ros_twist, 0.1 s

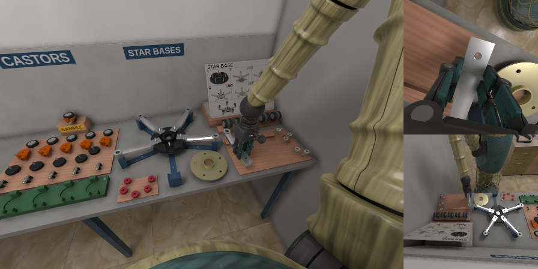R 507 -398 85, 0 0 -100, 2 100 0, 35. Base. Head -24 42. Camera 127 -35 624, 68 -30 -66, -40 -91 0

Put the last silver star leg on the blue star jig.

twist: {linear: {x: 0.001, y: 0.002, z: 0.109}, angular: {x: -0.02, y: -0.02, z: 0.52}}
gripper: {position: 0.020}
cmd_vel: {linear: {x: 0.000, y: 0.000}, angular: {z: 0.00}}
head: {pan: 0.00, tilt: 0.00}
